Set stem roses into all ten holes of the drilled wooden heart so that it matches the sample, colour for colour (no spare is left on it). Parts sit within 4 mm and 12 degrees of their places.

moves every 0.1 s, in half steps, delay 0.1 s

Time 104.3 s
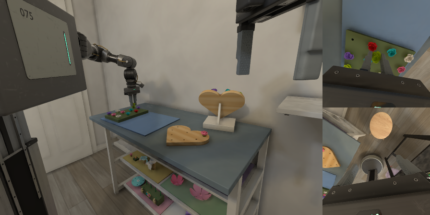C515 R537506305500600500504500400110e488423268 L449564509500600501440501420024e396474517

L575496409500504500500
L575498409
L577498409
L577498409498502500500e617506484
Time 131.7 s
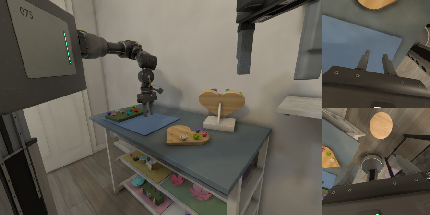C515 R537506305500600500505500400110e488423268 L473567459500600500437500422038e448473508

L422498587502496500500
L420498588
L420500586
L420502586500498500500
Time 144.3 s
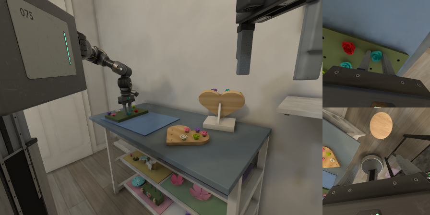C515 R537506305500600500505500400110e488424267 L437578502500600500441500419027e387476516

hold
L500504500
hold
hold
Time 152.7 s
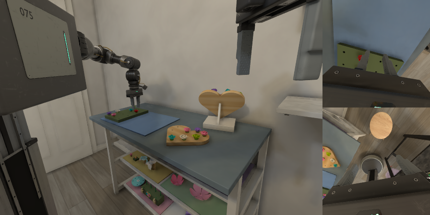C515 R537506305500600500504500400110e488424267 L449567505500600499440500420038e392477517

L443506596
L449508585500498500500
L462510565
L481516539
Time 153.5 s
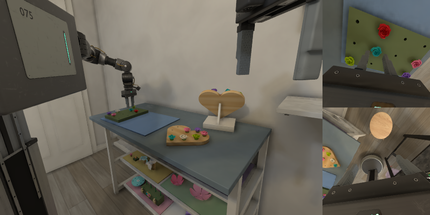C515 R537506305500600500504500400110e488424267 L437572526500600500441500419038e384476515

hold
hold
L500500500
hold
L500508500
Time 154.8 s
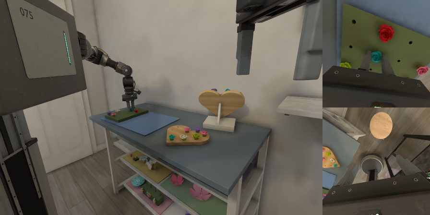C515 R537506305500600500504500400110e488424267 L437578526500600500441500419026e387476516

hold
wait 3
L500496500
L500488500
L500470498
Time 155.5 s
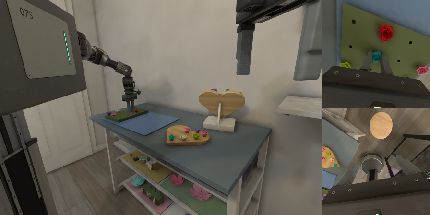C515 R537506305500600500504500400110e488424267 L437578526500600500441500419024e386476516

L503454497
L519448482
L540454462500502500500
L564464439
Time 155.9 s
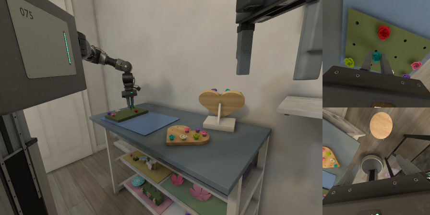C515 R537505305500600500505500400110e488424267 L439569524500600500441500419024e386475516

L579474424500502500500
L589482416500504500500
L590488414
L588492414500504500500
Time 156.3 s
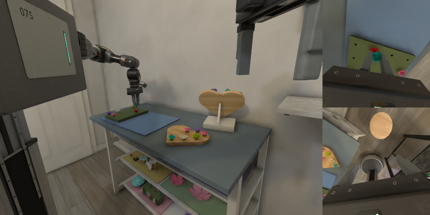C515 R537506305500600500504500400110e488424267 L455564509500600500439500420024e402475518

L588494414
L588494414500504500500
L587496416
L590498414498504500500
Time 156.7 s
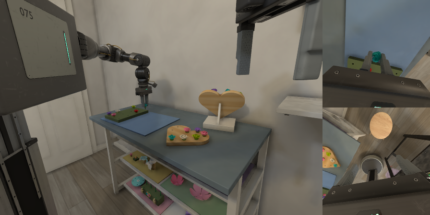C515 R537506305500600500505500400110e488424267 L473563492500600501438501422024e425476516

L588500414e621492466
Re500502500 L587500416498504500500e621478456
L587500416e615478447
L588500414500504500500e613490440
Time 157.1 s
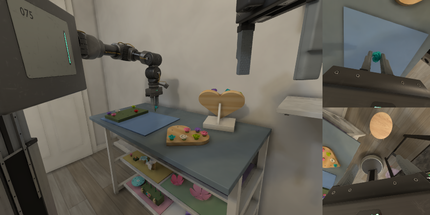C515 R537506305500600500504500400110e488424267 L490563475500600500436500423024e448473508

Re500500500 L588502414e610484431
L588504414500502500500e603486427
L589506416500502500500e596494422
L588508414500504500500e589506416
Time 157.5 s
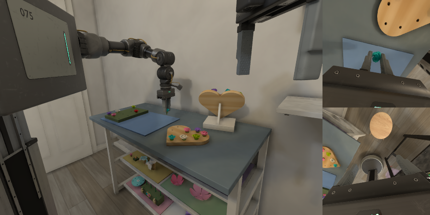C515 R537506305500600500504500400110e488424267 L508564458500600500435500424024e470471493

L585510419500504498500e579504416
L572512428
L561514442
L537520463
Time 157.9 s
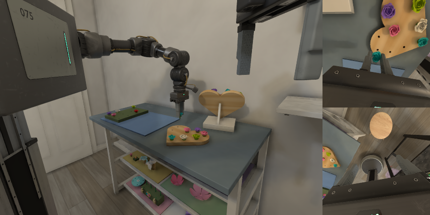C515 R537506305500600500504500400110e488424267 L524566443500600500433500426024e484472477

L523522483
L509520496
L504510499
hold
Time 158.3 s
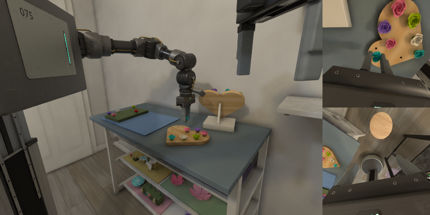C515 R537506305500600500505500400110e488424267 L529570439500600500433500426024e486475473

hold
L498516501
L500530502
L500538502
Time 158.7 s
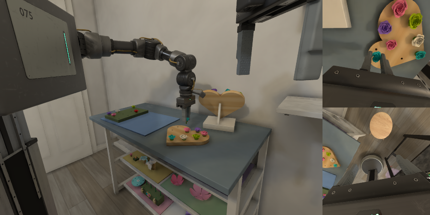C515 R537506305500600500504500400110e488424267 L529573439500600500433500426024e486477473

L500532500
L498530501
L500526500
L500518500
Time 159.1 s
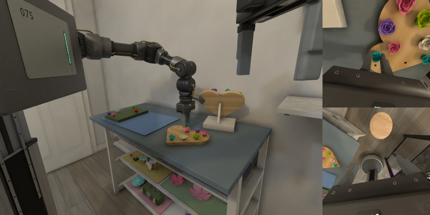C515 R537506305500600500504500400110e488424267 L529579439500600500433500426024e486481472

L500512500
L500506500
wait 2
L500500500500500500514
hold
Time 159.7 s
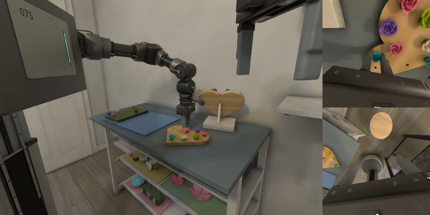C515 R537506305500600500504500400110e488424267 L529581439500600500433500426024e486482472

hold
hold
L498496500
L498492500
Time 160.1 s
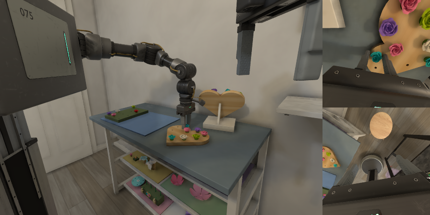C515 R537506305500600500504500400110e488424267 L529581439500600500433500426038e486482472

L500482500
L500470500
L490462508
L470460522
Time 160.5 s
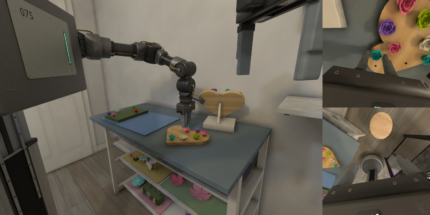C515 R537506305500600500504500400110e488424267 L529577439500600500433500426038e486479473

L446466539e462470557
L424472554500498502500
L411480565
L406484570500496500500
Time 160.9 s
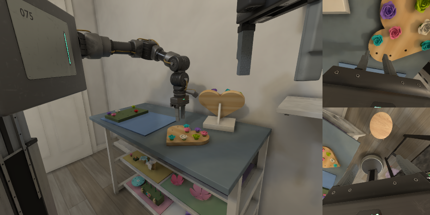C515 R537506305500600500505500400110e488424267 L517570448500600500434500425038e475474487

L404488568
L404490568500496500500
L406492568
L404494570500498502500e399492563
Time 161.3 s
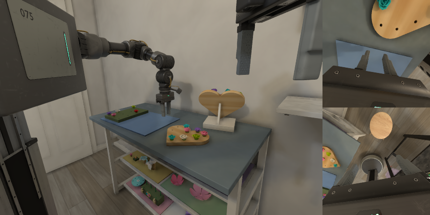C515 R537506305500600500505500400110e488424267 L498568461501600500436501424038e457474503

L404494570500498502500
L404496570
L404498568500498500500
L406498568500498500500
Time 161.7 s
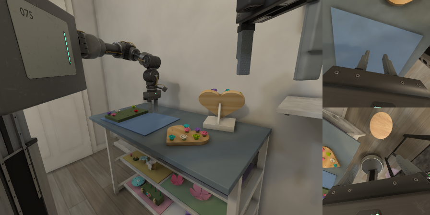C515 R537506305500600500504500400110e488424267 L479567475500600500436500423038e435474513

L404498568500496500500
L406498568
L404498568
L404500570500498502500
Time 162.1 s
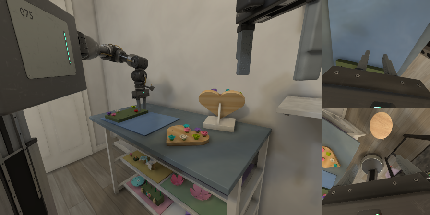C515 R537506305500600500504500400110e488424267 L460567489501600500438500422038e408476518

L406502568500496502500
L404502568e382496487
L404502568502496500500e390478480
L404502568e399474476
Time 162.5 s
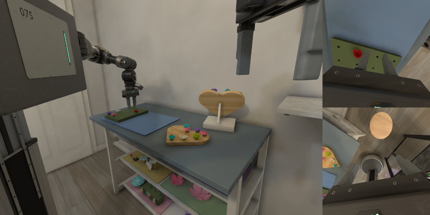C515 R537506305500600500504500400110e488424267 L440567503500600499439499420038e383475515

L408502569
L406506570500498500500
L413506564
L426510553500498500500
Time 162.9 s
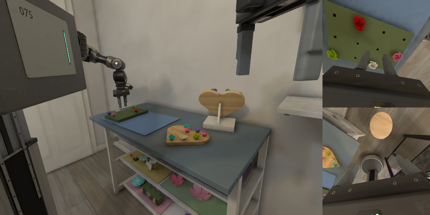C515 R537506305500600500504500400110e489424267 L422568516500600499441500419038e366471509

L450512538
L477518517
L497518503
L504514499
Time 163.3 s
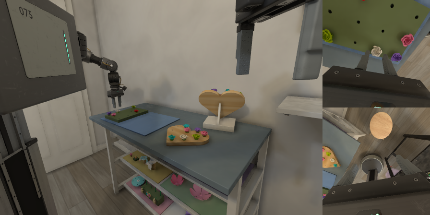C515 R537505305500600500504500400110e489424267 L413571523500600499441500419038e363471507

hold
hold
hold
hold
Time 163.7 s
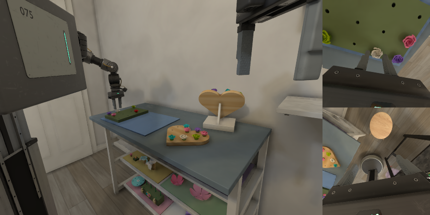C515 R537506305500600500504500400110e489424267 L413572523500600500441500419038e363471508

L500512498
L500526498e505514503
L500532498e509518504
L500526500500500500485
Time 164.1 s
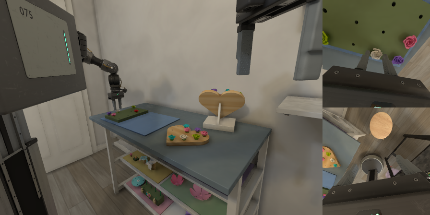C515 R537506305500600500505500400110e488424267 L413575522500600500441500419038e364473508

L500516500
L500510498
L500504498
hold
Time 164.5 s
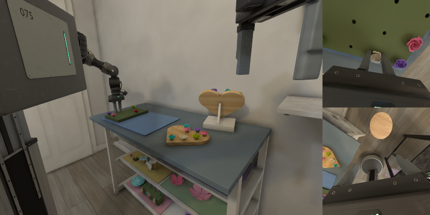C515 R537506305500600500505500400110e488424267 L413578522500600500441500419027e365474509

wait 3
L500502500
hold
hold
L500496500
L500490500
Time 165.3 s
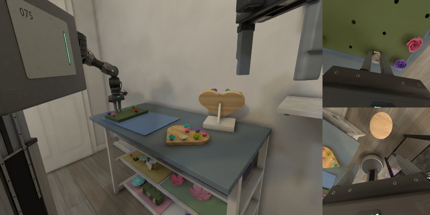C515 R537506305500600500504500400110e488424267 L413578522500600500441500419023e365474509

L498470500
L501454496
L517448479
L538454460
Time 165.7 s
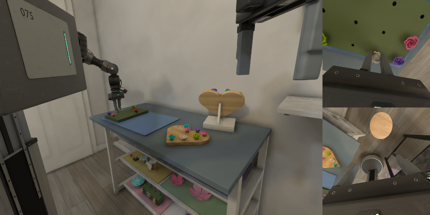C515 R537506305500600500505500400110e488424267 L414572522500600500441500419023e363471508

L560466436500502500500
L575476423500504500500
L584484413500504500500
L585488409
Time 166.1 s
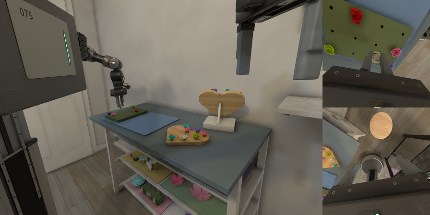C515 R537506305500600500504500400110e488424267 L426565509500600500440500420023e373471512

L583492408500502500500
L585492409500504500500
L582494410
L584496411498502500500
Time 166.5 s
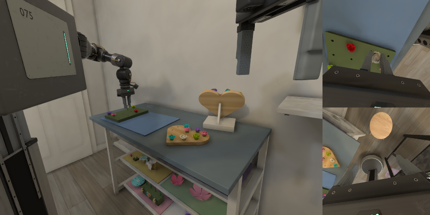C515 R537506305500600500504500400110e488424267 L443564491500600501438500421023e397474517

L585498409498502500500
L582498410500504500500
L583500408e653512476
L585500409500502500500e652492465
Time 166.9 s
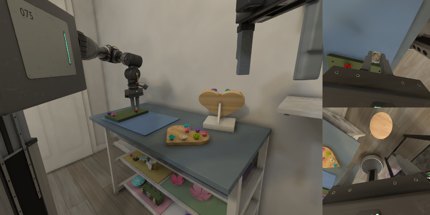C515 R537506305500600500505500400110e488424267 L459563473500600500437500423023e426478515

Re500500500 L584500411500502500500e649476450
Re500500500 L582502410500504500500e644468439
L582502410e634466428
L582504410e623468422
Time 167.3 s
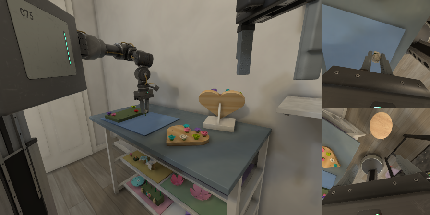C515 R537506305500600500504500400110e488424267 L476564455500600501435500424023e456472503

L582504410498502500500e607480418
L582506412498504500500
L582508412500504500500
L580510412
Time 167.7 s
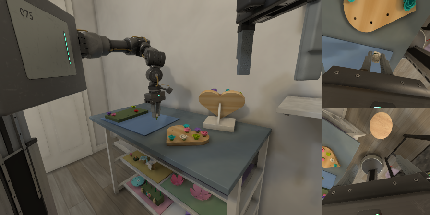C515 R537506305500600500504500400110e488424267 L493565437500600500434500425023e476470486

L569512424500502500500
L555514439
L537518463
L521522482499500498500
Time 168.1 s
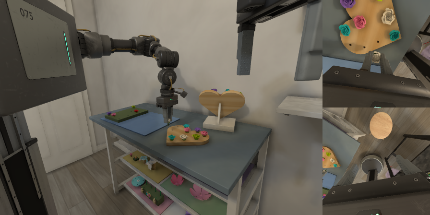C515 R537506305500600500504500400110e488424267 L506567423499600501433500426023e486473473

L508518494
L502512499
hold
hold
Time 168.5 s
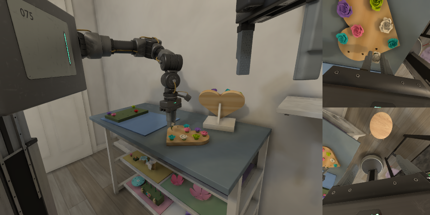C515 R537506305500600500505500400110e488424267 L508571422500600500433500426023e487475472

hold
hold
L500512500
L500526498e504512493
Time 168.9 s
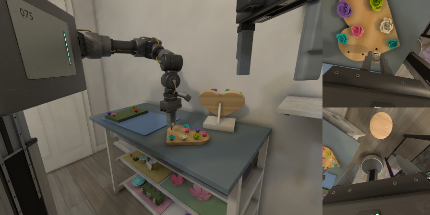C515 R537506305500600500504500400110e488424267 L508571422500600500433500426023e487475472

L499536498e504516493
L500534498
L500530500
L500524500
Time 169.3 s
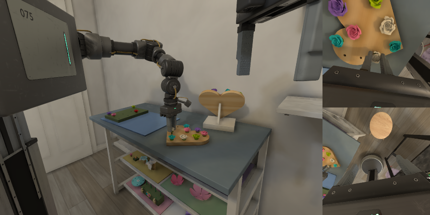C515 R537506305500600500504500400110e488424267 L508578421500600500433500426024e488479470

L498520501
L498512500
L500506500
hold
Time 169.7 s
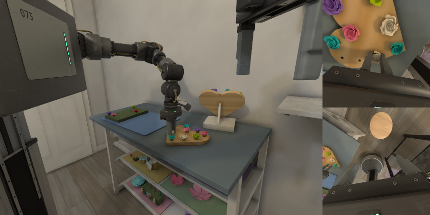C515 R537506305500600500504500400110e488424267 L508581421500600500433500426023e488481470

L500500500
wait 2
L500500500500500500515
L500498500
hold
